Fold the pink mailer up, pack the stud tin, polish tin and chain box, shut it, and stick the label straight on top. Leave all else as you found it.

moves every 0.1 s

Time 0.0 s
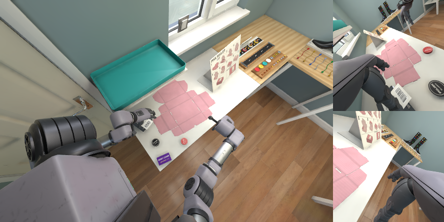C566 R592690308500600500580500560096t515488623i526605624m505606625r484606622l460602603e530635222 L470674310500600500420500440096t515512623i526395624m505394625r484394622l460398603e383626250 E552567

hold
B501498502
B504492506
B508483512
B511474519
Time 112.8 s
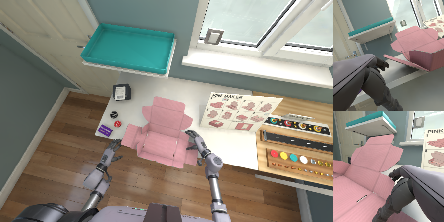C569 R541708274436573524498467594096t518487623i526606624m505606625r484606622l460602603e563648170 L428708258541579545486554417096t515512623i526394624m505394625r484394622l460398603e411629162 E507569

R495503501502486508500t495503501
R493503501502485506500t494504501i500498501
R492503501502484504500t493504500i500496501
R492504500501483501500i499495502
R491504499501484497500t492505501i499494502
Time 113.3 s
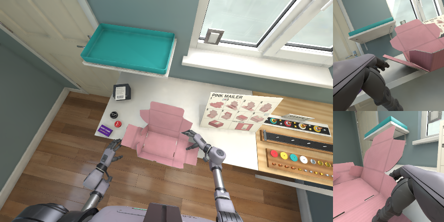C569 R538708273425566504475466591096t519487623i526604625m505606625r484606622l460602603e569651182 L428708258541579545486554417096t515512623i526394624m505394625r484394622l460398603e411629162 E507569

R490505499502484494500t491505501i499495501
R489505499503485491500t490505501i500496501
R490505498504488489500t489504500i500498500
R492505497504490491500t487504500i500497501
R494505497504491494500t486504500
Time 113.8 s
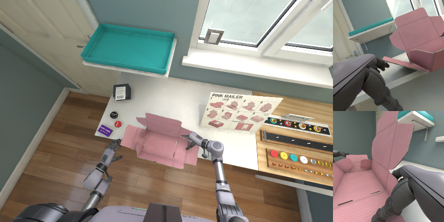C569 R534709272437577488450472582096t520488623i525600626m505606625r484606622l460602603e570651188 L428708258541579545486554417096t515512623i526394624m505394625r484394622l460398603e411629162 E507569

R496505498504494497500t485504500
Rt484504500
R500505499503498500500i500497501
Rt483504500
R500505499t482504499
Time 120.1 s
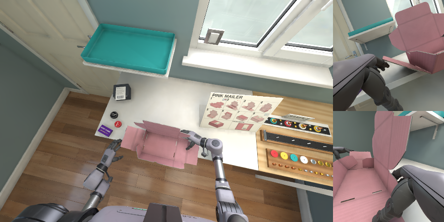C569 R533709272441579484444474579096t519487623i525598626m505606625r484606622l460602603e570651189 L430707258541580544486553417096t515512623i526394624m505394625r484394622l460398603e412628161 E507569

L521487491497500501500
L525483490497500500500
L528481491
L529481493
L531484493
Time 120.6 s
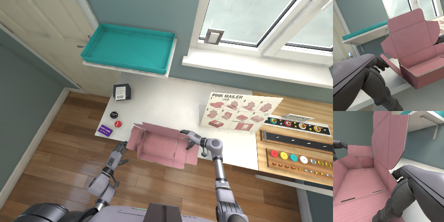C569 R533709272441579483444474579096t519488623i525598626m505606625r484606622l460602603e570651189 L445698253540582541486550415096t515512623i526394624m505394625r484394622l460398603e420623151 E507569

L531487494
L531491495500500500500
Rt483506499 L530494497500499500500
L527497503500498500500
L523499509
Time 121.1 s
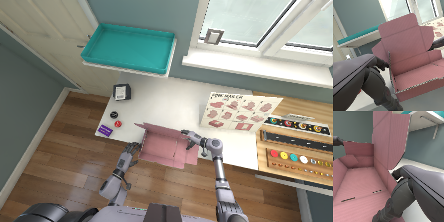C569 R533709272441579484444474579096t519488623i525597626m505606625r484606622l460602603e570651189 L460694252538582542488550414096t515512623i526394624m505394625r484394622l460398603e437623146 E507569

L516500517499500500500
L511501522499501501500
L507501521499501501500
L506501516499501502500i500501500
L506502509498504505500
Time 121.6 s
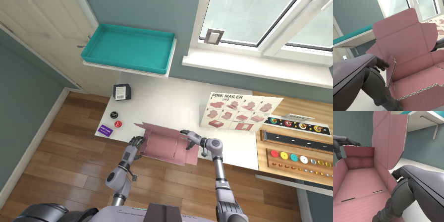C569 R533709272441579484444475579096t519488622i525597626m505606625r484606622l460602603e570651189 L465694261536584541486548413096t515514622i526394624m505394625r484394622l460398603e441629152 E507569

L507502505497506509500t501498501
L507502503496507511500t501497501
L508503502496507511500
L508503501496508510500t501496501
L508503500495508509500
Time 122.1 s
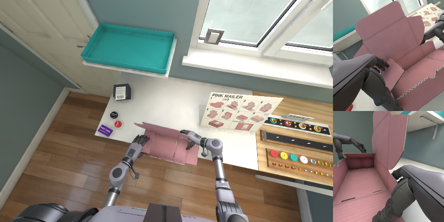C569 R533709272441579484444474579096t519488622i525598626m505606625r484606622l460602603e570651189 L469695262524592531467538413096t515513622i526394624m505394625r484394622l460398603e433631155 E507569

L507504500495509509500
L507504500495509508500t501496501
L507504500494509508500i500502500
L506505500493509508500i500502501
L503507501492508508500t501496501i500504501m500501501
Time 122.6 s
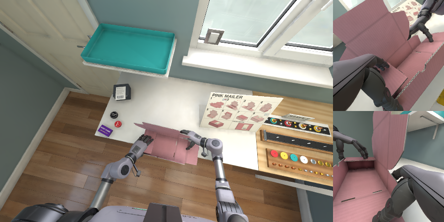C569 R533709272441579484444475579096t519488622i525598626m505606625r484606622l460602603e570651189 L472698262513598518449522417096t515512623i526395624m505392625r484394622l460398603e422634162 E507569

L498508501491507508500i500500501
L493506500493508506500t501496501i500499500m500502501
L490504497495511503500t500498500
L489503494497515502500t499498500i500499500
L488503493498517501500t499500500r500504501
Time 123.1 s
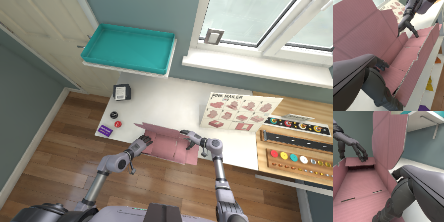C569 R533709272441579484444475579096t519488622i525598626m505606625r484606622l460602603e570651189 L468699260507599508431511429096t516508623i526395625m505392625r484390621l460398603e415636170 E507569

L488502496499518500500t499503500m500501500
L489502500499518500500t499504500m500502500r501506501
L490502502499518500500
L490502504499518500500m500503500r501506501
L490502505499518501500
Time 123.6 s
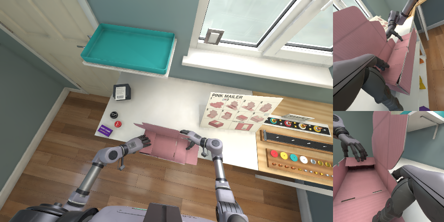C569 R533709272441579484444474579096t519488622i525598626m505606625r484606622l460602603e570651189 L463699261510599505411511456096t515512623i526395625m505392625r484393621l460398603e406636179 E507569

L490502505499517501500r501505502
L493502503499510500500m500503501
Lm500504501
hold
Lm500504501r501506502
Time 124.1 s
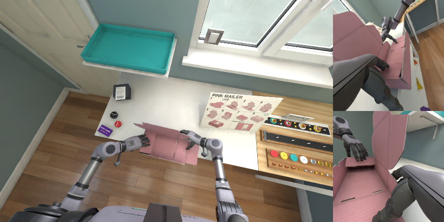C569 R533709272441579484444475579096t519488622i525598626m505606625r484606622l460602603e570651189 L461699263510599504406511467096t515512623i526395625m505392625r484393621l460398603e404637184 E507569

hold
Lm500504501
Lm500504501
hold
Lm500504501
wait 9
Lm500504500
Lr501506501
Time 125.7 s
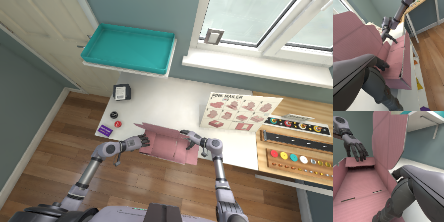C569 R533709272441579484444474579096t519488622i525598626m505606625r484606622l460602603e570651189 L461699263510599504406511467096t515512623i526395625m505394625r484393622l460398603e404637184 E507569

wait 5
Lm500503501
hold
hold
hold
hold
Lr500505502
hold
L498502501499504500500t500497501i500503501m500504500r500505500l500502501
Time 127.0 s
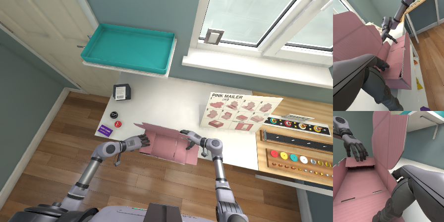C569 R533709272441579484444474579096t519488622i525598626m505606625r484606622l460602603e570651189 L461699263511599504406511468096t515512623i526395625m505394625r484394622l460398603e404637184 E507569

L497502505499511500500t500496501i499505501m500505500l501503502
L496502509498515500500t500496501i500505501m500505500
L496502510498517499500t500496501i500502500m500506501r501506500
L497501509498517499500t500494500i500499499m500506500r501506501l501503501
L498501508498515500500i501494498m500501500r500501501l501504502
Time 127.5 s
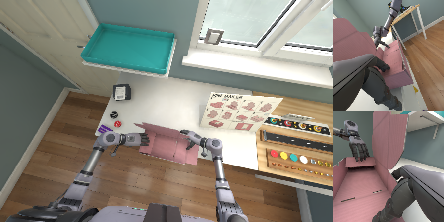C569 R533709272441579484444474579096t519488622i525598626m505606625r484606622l460602603e570651189 L460699267512599498401512496088t515504625i525402627m505399625r484400621l461403606e406641195 E507569

L498501507498513500500t500496500l500502501
L499501505499510499500t500496500r500499500l500499500
L501501504499508499500t500495500l500502501
L502501504499508499500r500499500l501504502
L502501503499507500500t499495500r500499500
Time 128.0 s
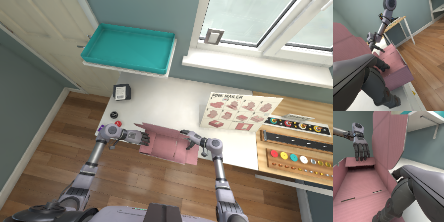C569 R533709272441579484444475579096t519488622i525598626m505606625r484606622l460602603e570651189 L460699269513599493402514514084t516497624i525399626m505397625r484398622l462406607e409645204 E507569

L503501501500504500500t499495500l501504502
L505501500500502500500t500495500l501504502
L505502500501502501500t500495500l501504501
L504502500t500495500l501505501
L504501499501501501500t500495500l501506500
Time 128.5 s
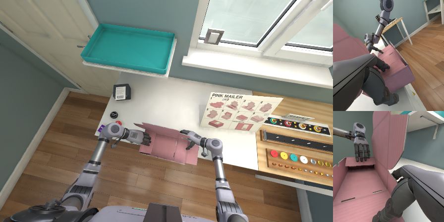C569 R533709272441579484444475579096t519488622i525598626m505606625r484606622l460602603e570651189 L462700269512599494402513517076t515490624i525400626m505398625r484398622l464414609e412646206 E507569

L505501499t500496500l501505500
L505503500501501501500t500497500l501504500
L505505500501502501500t500497500l501505500
L505508499501502502500l501505500
L505511499502502503500t500498500l501505500
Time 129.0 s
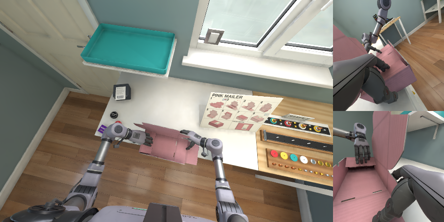C569 R533709272441579484444475579096t519488622i525598626m505606625r484606622l460602603e570651189 L465702269510599495403511521072t515486625i525399626m505398625r484398622l465422609e416647206 E507569

L504512500502502503500t500498500l501505500
L503512500502501503500l500499500
L502513499502500504500
L500513499501500504500t500499500
L499512500501500503500t500499500l500501500
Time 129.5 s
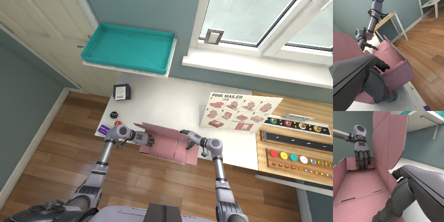C569 R533709272441579484444475579096t519488622i525598626m505606625r484606622l460602603e570651189 L466708269504600499403504523070t515484625i525400626m505398625r484398622l465420609e420649205 E507569

L499509501501500503500
L498506501t500499500
L496503501499500500500t500499500
L495502501499500498500
L496501501499500498500i500498500m500502501l497485498
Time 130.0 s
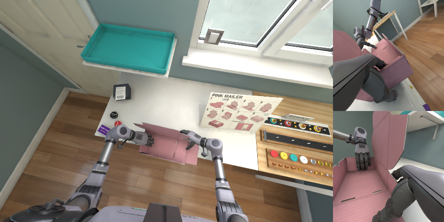C569 R533709272441579484444475579096t519488622i525598626m505606625r484606622l460602603e570651189 L465711270504600499403504523069t515483625i525400626m505398625r484398622l465420609e420649205 E507569

L497500501499499498500t500496499i500501500m500503500r500501500l497485498
L497500500499499497500i500501500
L496501497499500496500t500495499i500503501m500503500
L496502496500500497500t500495499i500504501m500504500r500501500
Lt500495499i500505501m500505500
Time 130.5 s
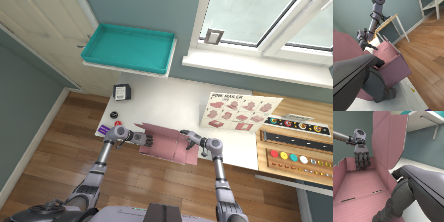C569 R533709272441579483444475579096t519488622i525598626m505606625r484606622l460602603e570651189 L464711269510599498403510522061t515477623i525401626m505401625r484399622l462405607e418648205 E507569

Lt500495500i500505501r500501500
Lt500496500i500505500m500504500r500502500
Lt500496500i500505500m500504500
Li500505500m500505500
Lt500501500i500503500m500503500r500501500
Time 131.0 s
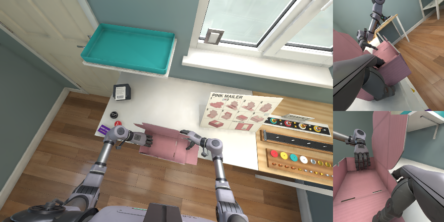C569 R533709272441579483444475579096t519488622i525598626m505606625r484606622l460602603e570651189 L464711269510599498403510522050t515471623i525405626m505406625r485401622l462405607e418648205 E507569

Lt500501500m500503500r500501500
Li500502500
Lr500501500
Lr500501500
Lr500501500
Lr500501500
Lr500501500
Lr500501500
Lr500501500
Lr500501500
Lr500501500
Lr500501500
L497500500499503500500r500501500
L495500501499506500500r500501500
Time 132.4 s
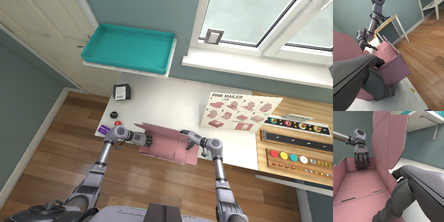C569 R533709272441579484444475579096t519488622i525598626m505606625r484606622l460602603e570651189 L464711269510599498403510524051t515472623i525406626m505406625r485405622l462405607e418648206 E507569

L495500501500501500500r500501500
L497500501500491500500r500501500
L498500500500494500500r500501500
L499500500500506500500t500499500i500502500m500502500r500502500
L499500500500506500500t500498500i500503500
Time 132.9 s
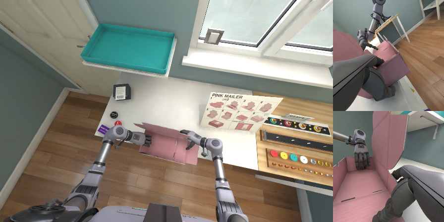C569 R533709272441579483444475579096t519488622i525598626m505606625r484606622l460602603e570651190 L463711269510599497404511524050t515472623i525406626m505407625r485406621l462405607e417648206 E507569

L499500500500494500500t500497499m500503500r500502500
L499500499500492500500t500495499i500504500m500503500r500502500
L499500500500500500500t500495499i500505500m500504500r500502500l500501500
L499500501500504500500t501495499i500505500m500504500r500502500
Lt501495499i500506501m500505500r500503500l500499500
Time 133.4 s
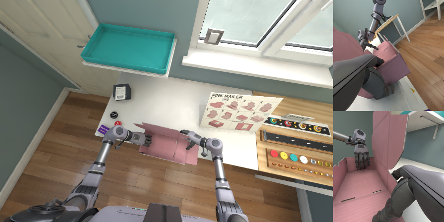C569 R533709272441579483444475579096t519488622i525597626m505606625r484606622l460602603e570651189 L463711269511599497403511522041t516466622i524410626m505409625r485409621l462406607e417648205 E507569

Lt501494499i500506501m500505500l502508503
Lt500494499i500507500m500505500r500503500
Lt500494499i500506500m500504500r500503500l501507502
Lt500494498i500507499m500505499r500503500
Lt500493497i500508499m500505499r500503500
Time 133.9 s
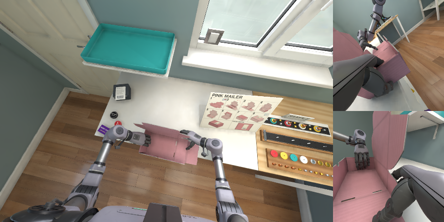C569 R533709272441579483444475579096t519488622i525597626m505606625r484606622l460602603e570651189 L463711269510599497403511522028t516458621i524415626m505415625r486414621l464414610e417648205 E507569

Lt501492497i499508499m500506499r500503500
Lt501491497i499508500m500505500r500503500l500501500
L497500501500504500500t501490497i499509500m500505500r500503500
L494500502500507500500t501489496m500505500r500503500l500501500
L495499501500499500500t501488495i499511499m500507499r500504500l500501500
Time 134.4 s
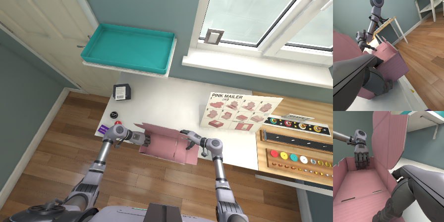C569 R533709272441579484444474579096t519488622i525598626m505606625r484606622l460602603e570651189 L462711269511599497404511527023t517455620i524416626m505417625r486418621l464415609e417648207 E507569

L496500500500490501500t501489495i499514498m500508499l500501500
L496500499500496501500t501488495i499515498r500504500l500501500
L497500501500508501500t502487494m500510498l500501500
L497500502500504501500t503485493i499515498l500501500
L496500501500492500500t503484492i499516498m500510498r500504500l500501500
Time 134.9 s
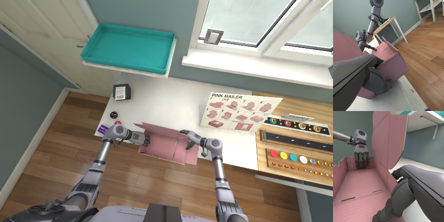C569 R533709272441579484444475579096t519489622i525598626m505606625r484606622l460602603e570651189 L462711269510599497404511526022t516454620i524418626m505418625r486419622l464416610e417648207 E507569

L496500499t502483492i499517498r500504500l500501500
L497499500500501501500t503482491m500511498r500505499l500501500
L498500501500504501500t504482490i499516497r500506499l500502500
L498500501500502500500t504481490i499516497m500510498
Lr500505500
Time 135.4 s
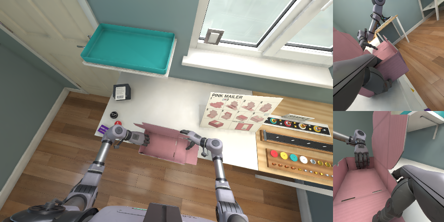C569 R533709272441579484444474579096t519489622i525598626m505606625r484606622l460602603e570651189 L461711269511599497403511522015t516452620i523422625m505422624r486422621l465419610e416648206 E507569

Ll500501500
Lt504482490i499515497m500508498r500504500l500502500
hold
hold
Lt504481490i499513498m500507499r500504500l500502500
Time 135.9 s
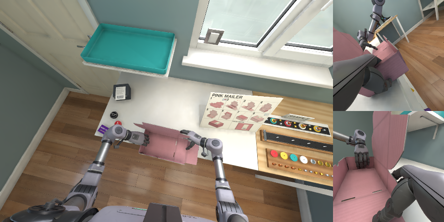C569 R533709272441579484444474579096t519489622i525598626m505606625r484606622l460602603e570651190 L461711269510599498403511523012t516451619i523424625m505424624r487424621l465420609e416648206 E507569

L499500500500501500500
L496500501500504500500
L495500501500504500500t504481490i499514498m500507499r500504499l499502500
L495500500500495500500
L496500500500490500500t503483490i499516496m500509498r500504499l499502500
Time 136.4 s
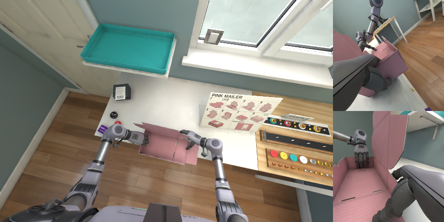C569 R533709272441579484444474579096t519489622i525598626m505606625r484606622l460602603e570651189 L460711270511599498404511526008t517448619i523425625m505425625r487425621l465422609e415647206 E507569

L496499500499500500500t503482489l499503500
L496499502499507500500t504481489i499513497l499503500
L497499502500498500500r500503500l499504500
L497500500500489500500i499513497m500506499l499504500
L497500499499495499500r500503500l499504500
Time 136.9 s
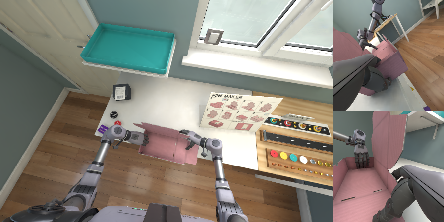C569 R533709272441579484444474579096t519490623i525598626m505606625r484606622l460602603e570651190 L460711269509600499402509520005t516448620i523428625m505427624r487427621l466423609e415647205 E507569

L497499501499502499500t504481489l499504501
L497499502499502499500t504480489i500511497m500506498r500504499l499504501
Ll498503500
Li500511498m500506499r500503499l498502500
Li500512498l498502500
Lt504480488i500513497m500507498l498503500
Lt504479488i500513497m500508498r500503500l498503500
Li500513497r500503500l498503500
Li500513497r500503499l497503500
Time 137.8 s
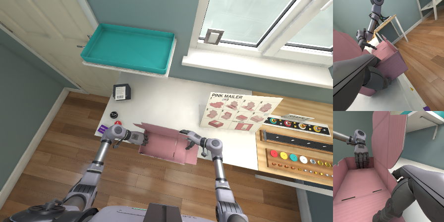C569 R533709272441579484444474578096t519490623i525598626m505606625r484606622l460602603e570651190 L460711270509600498403509524004t516447620i523429625m505429625r487428621l466425609e415647206 E507569

L497499501500499499500t504478488i500514497m500508498r500504499l497503500
L496499501500503499500i500514497r500504499l497502501
L495500501499504499500i500514496m500509497r500504499l497502501
L495500501499495499500i500516496r500504499l496502500
L495500500500489499500t504479487i499516496r500504499l496502500
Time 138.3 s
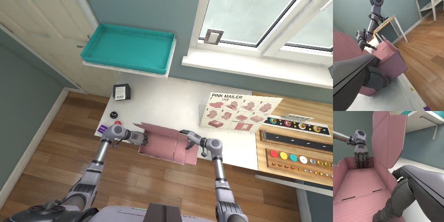C569 R533709272441579484444474579096t519490623i525599626m505606625r484606622l460602603e570651189 L460711270509600498403510523003t516447621i523428625m505428625r487428621l466425609e415647207 E507569

L495500500500498499500i500515496r499504499l496502500
L496500502499506499500i500514496r499504499l496504500
L496500502499498499500i500515496r499504499l496503500
L496500500499489499500t505479487i500516496m500510497r499504499l496503500
L496500499499494499500i500515496r499504499l495503501
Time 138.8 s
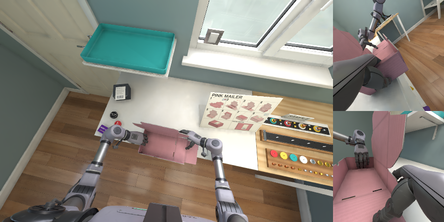C569 R533709272441579484444474579096t519491623i525599626m505606625r484606622l460602603e570651190 L459711270509600498402509520003t516447621i523429625m505428625r487427621l466424608e414647206 E507569

L496500500500502499500i500514497r499504499l496504501
Ri499492502 Li500513497r499504499l495504501
Li500514496r499504499l495503500
L496500500499499499500i500514496r499504499l495502500
Li500514496r499504499l495503500
Li500514497r499504499l494503500
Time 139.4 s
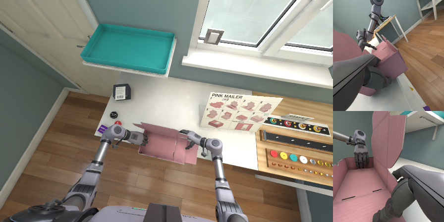C569 R533709272441579484444474579096t519491623i525599626m505606625r484606622l460602603e570651190 L459711270509600498403510524003t516446621i523428625m505428625r487428621l466425608e415647206 E507569

Li500514497r499504499l494503500
Ri499493501 Li500514497r499504499l494503500
Li500515497r499504499l494503500
L497500501i500515497r499504499l494503500
Ri499492502 Li500515497r499504499l494503500
Ri499493502 Lt505478486i500515496r499504499l493503501
Ri499492502 Li500515496r499504499l493502501
Ri499493501 Li500514496r499504499l493503500
Li500514496r499503499l493503500
Ri499494501 Li500514496r499503499l493503500
Ri499495501 Li500514497r499503499l493503500
Ri499494501 Li500514497r499503500l493503500
Ri499494501 Li500514497r499503500l492503500
Li500515496r499504499l492503501
Ri499493502 Li500515496r499504499l492503501
Li501515496r499504499l492503500
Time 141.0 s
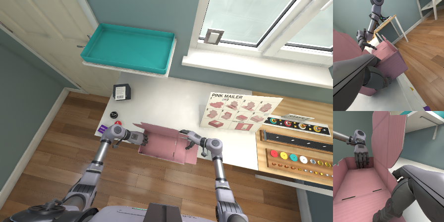C569 R533709272441579484444474579096t519491623i525599626m505606625r484606622l460602603e570651190 L459711270509600498403510524003t517446621i523428625m505428625r487428621l466425609e415647206 E507569

Ri499493501 Li501514497r499504499l492503500
Ri499494501 Li501514497r499504499l492503500
Ri499495501 Li501514497r499504499l491503500
Li501514496r499504499l491503500
Ri499495501 Li501514496r499504499l491503500
Li501514496r499504499l491503501
Ri499495501 Li501514497m500511496r499504499l491503501
Ri499496501 Li501514497r499504499l491503500
Li501514497r499504499l491504500
Li501514497r499504499l490504500
Lt505477486i501514497r499504499l490503500
Li501514497r499504499l490503500
L499500500500500500500i501514497r499504499l490503500
Li501514497r499504499l490503501
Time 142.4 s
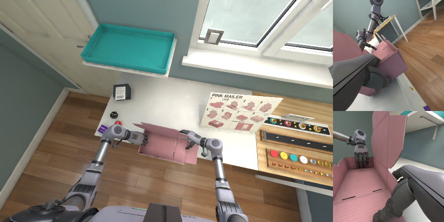C569 R533709272441579484444474578096t519491623i525599626m505606625r484606622l460602603e570651190 L459711270509600498403509524003t517446621i523428625m505428625r487428621l466425608e415647206 E507569

Ri499496501 Li501514497r499504499l490503501
Ri499497500 Li501514497r499503499l489503500
L499500500500500500500i501514497r498503499l489503500
Li501514497r498503499l489503500
Li501514497r498503500l489502500
Ri499496501 Li501515497r498503500l489502500
Lt503483491i500510498m500508498r499502500l495502501
Ri499495501 Lt501495498i500503500m500502500r500501500l498501500
Ri499494502 Lt500501500i500499500m500499500r500500499
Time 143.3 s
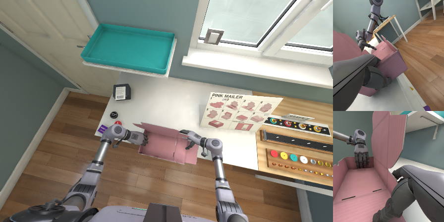C569 R533710272441579484444474578096t519491623i525599626m505606625r484606622l460602603e570651190 L459711270509600498404509525005t517447621i523427626m505427626r487427621l466425608e415647207 E507569

Lr500499500l500499500
Ri499493502 Lt500501500i500499500m500499500r500499500l500498500
Ri499494501 Lm500499500r500499500
Lt500503500i500497500m500497500r500496500l499496500
Ri499496500 Lt499514501i501494499m500494499r499492500
